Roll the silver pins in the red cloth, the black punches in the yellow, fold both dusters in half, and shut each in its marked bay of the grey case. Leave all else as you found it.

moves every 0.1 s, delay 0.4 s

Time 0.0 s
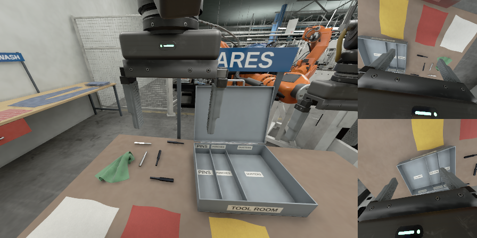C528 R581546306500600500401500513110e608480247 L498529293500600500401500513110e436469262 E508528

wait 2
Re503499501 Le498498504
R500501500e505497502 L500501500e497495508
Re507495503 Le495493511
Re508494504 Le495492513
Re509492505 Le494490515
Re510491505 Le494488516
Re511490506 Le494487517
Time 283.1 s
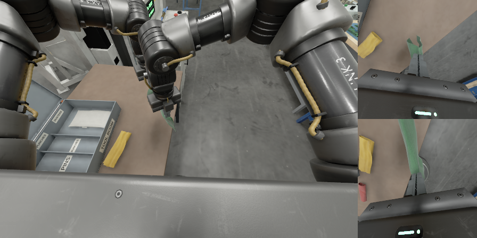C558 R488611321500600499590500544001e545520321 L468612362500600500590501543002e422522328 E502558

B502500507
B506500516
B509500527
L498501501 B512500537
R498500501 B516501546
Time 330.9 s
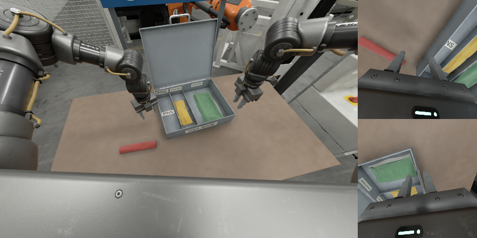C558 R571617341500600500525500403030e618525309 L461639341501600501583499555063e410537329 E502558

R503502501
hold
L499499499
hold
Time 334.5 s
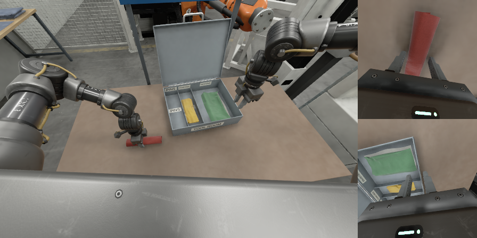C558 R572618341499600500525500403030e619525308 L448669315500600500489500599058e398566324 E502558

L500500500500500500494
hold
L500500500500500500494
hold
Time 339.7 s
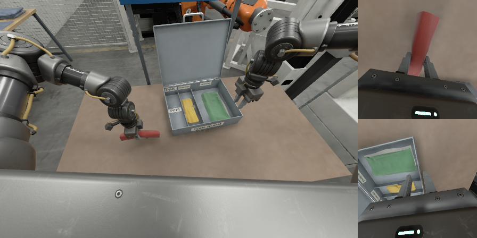C558 R572618341499600500525500403030e619525308 L448648315500600500489500599033e397548325 E502558

hold
hold
hold
hold
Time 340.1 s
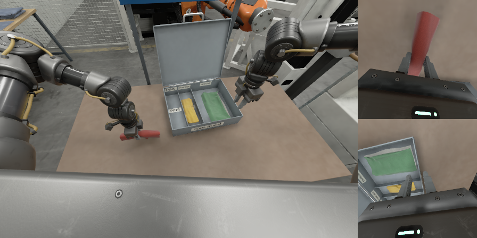C558 R572618341499600500525500403030e619525308 L448648315500600500489500599033e397548325 E502558

hold
L503487503500503500500
L505476507500507500500
L506470509500509500490
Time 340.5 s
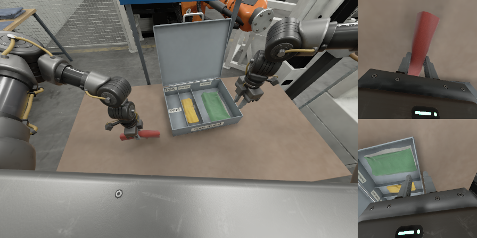C558 R572618341499600500525500403030e619525308 L448648315500600500489500599033e397548325 E502558

L507474509499509500477
L506482508500507500500
L503493504
L501499501500501500500
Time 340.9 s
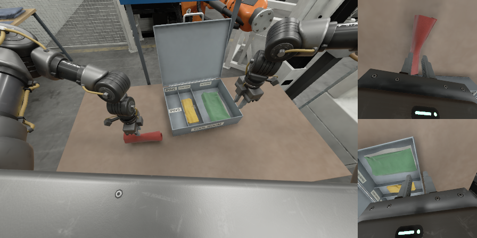C558 R572618341499600500525500403030e619525308 L450640318500600500497500600023e397542325 E502558

Le500497500
hold
hold
hold
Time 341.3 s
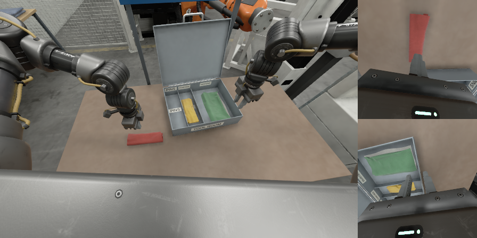C558 R572618341499600500525500403030e618525308 L452635320500600500504500600000e398538325 E502558

B500500509
B500500524
R498500500 B500500539
L497501500 B500500542
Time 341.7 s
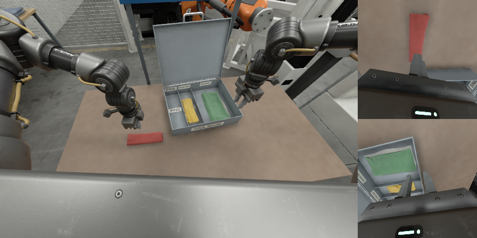C558 R572617341499600500525501403030e618525308 L452635320500600500504500600000e398537325 E502558

B500500533
hold
R504500499
R505501499 L504498500
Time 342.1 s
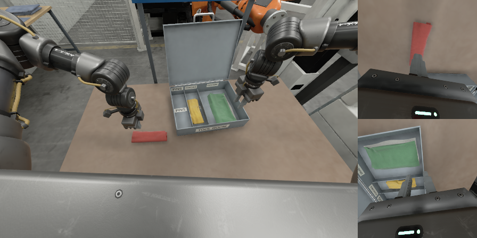C558 R571617341499600500525501403030e618525308 L452635320500600500504500600000e398537325 E502558

L503499500
hold
hold
hold
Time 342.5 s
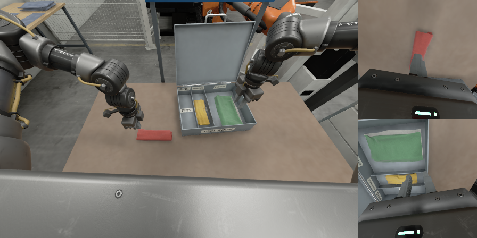C558 R572617341499600500525500403030e618525308 L451635320500600500504500600000e398537325 E502558

hold
hold
hold
R498500500500499500503 L499500500500500500510
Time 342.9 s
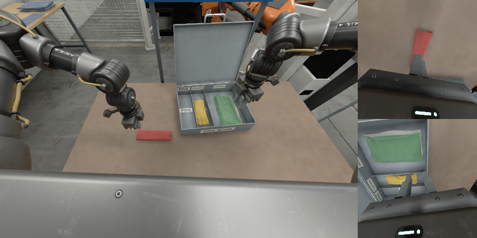C558 R572617341500600500525500403030e619525308 L452635320500600500504500600000e399537325 E502558

R491501498500492500500 L497501501500500500509
R484503496500485500500 L496503502500500500516
R480505496500481500500 L495503503
R480505496500481500505 L495503503500500500515
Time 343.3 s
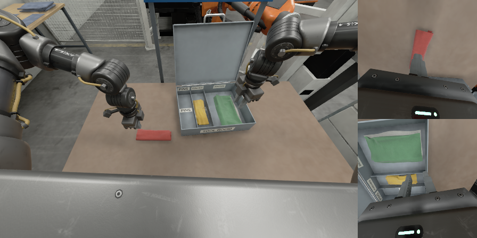C558 R572617341499600500526501403033e618525308 L452635320500600500504500600000e398537325 E502558

R479504495500481500500 L495503503
R480504495500481500500 L495503502500500500508
R480504496500480500500 L495503502
R480504496500480500505 L495503503500500500508
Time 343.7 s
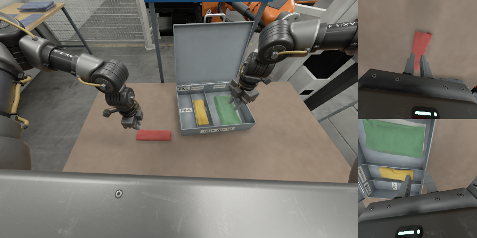C558 R564619339499600500549500413038e613526312 L450636321500600500504500600023e397538324 E502558

R480505496500481500500e482498508 L495503503
R480505495500481500500 L495503503500500500508
R480504495500481500500 L495503502
R480504495500481500505 L495503502500500500506
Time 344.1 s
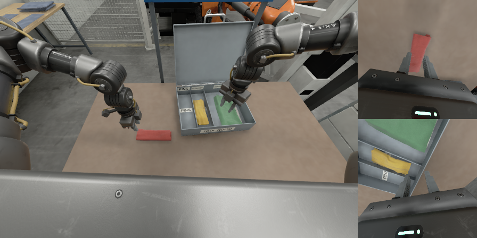C558 R556621338500600500572500430043e607526316 L448637322500600500504500600039e395539323 E502558

R480504496500481500500 L495504502
R480504496500481500500 L496504502500500500504
R480505496500481500500 L497505502
R480505496501481500505 L498505501500500500505
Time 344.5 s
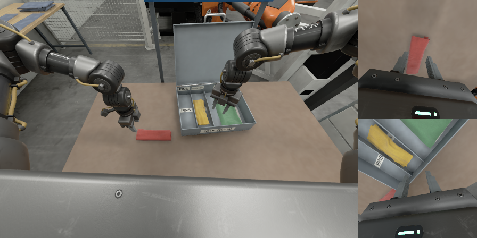C558 R547623336500600500588500453048e599525319 L446638323500600500504500600053e393540322 E502558

R480504496501481500500 L498505501
R480504495500480500500 L498505501500500500504
R480504495500481500500e480500505 L498506501
R480505496500481500506e479498504 L498506501500500500504
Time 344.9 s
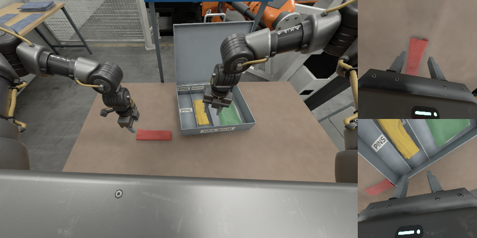C558 R539625334500600500598500479053e591526322 L444641324500600500504500600062e391542322 E502558

R479506496500481500500 L498506501
R477506495500481500503 L498506501501500500504
R476506495500481500500 L498505501
R476506495500481501504 L498505501500500500504
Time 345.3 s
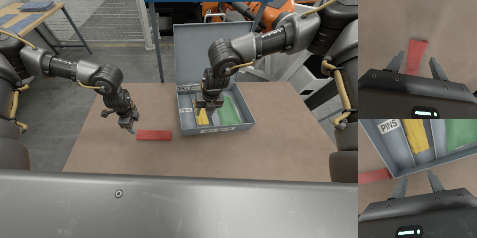C558 R530627332500600500600500508059e582527324 L443643325500600500504500600070e391544322 E502558

R476506495500481501500 L498506501
R476506496500481500503 L499506500500500500503
R476506496500481500500 L499506500
R476506495500481500504 L499506501
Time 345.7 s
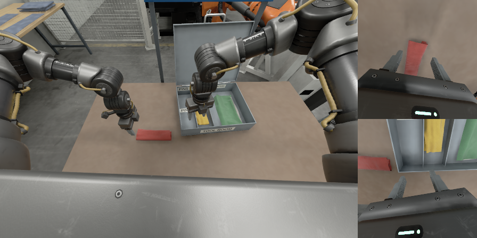C558 R520629330500600500593500536066e572528326 L443645325500600500504500600078e390546322 E502558

R476506495500480500500 L499506500
R476507495500480500503 L500506500500500500503
R476507496500481500500 L500507499
R476506496500481501504 L500507500
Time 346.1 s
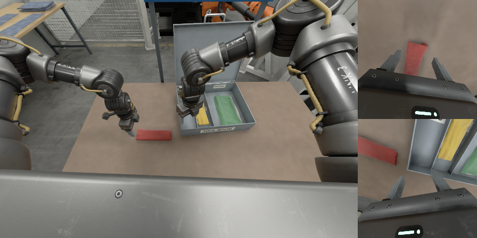C558 R510632328500600500580500560073e562530326 L442648325500600500504500600081e390548322 E502558

R476506496500481501500e475500496 L500506500
R477507496500481500504 L500506500500500500504
R479508496501481500500 L500506499
R481512496501481500500 L500506499
